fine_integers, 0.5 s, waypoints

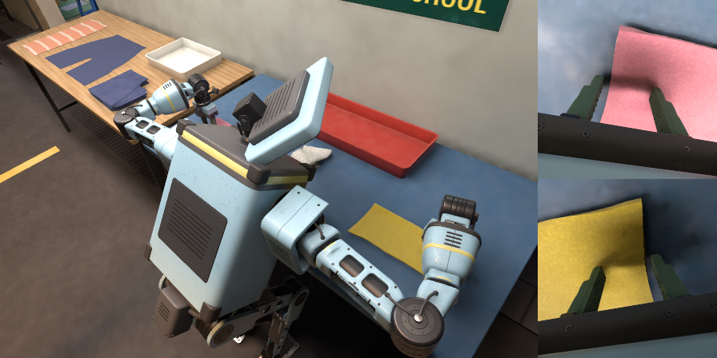R 341 -519 18, 1 -1 -100, 0 -100 1, 60. L 341 530 17, 0 -1 -100, -2 -100 1, 60. Base. Camera -331 -651 945, 45 56 -70, 70 -71 -11
34122,-51891,1843,31289,26,85,5969,34064,53014,1716,31354,-249,-53,5984,0,0,0

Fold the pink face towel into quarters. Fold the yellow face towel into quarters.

34133,-51930,1607,31279,47,-2,1164,34073,53012,1294,31356,-262,-77,1907,-25,-17,-2
